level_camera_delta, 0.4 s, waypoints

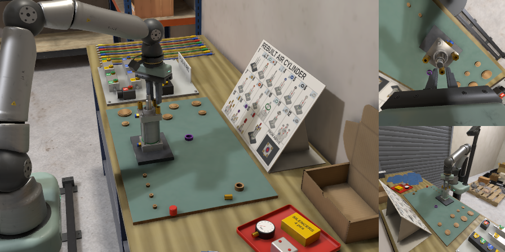R -117 621 1289, 0 100 0, -86 0 50, 20. Base. Camera 1667, 0 49 87, 100 1 0

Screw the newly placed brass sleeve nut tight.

R501499497499437500500 B500500500
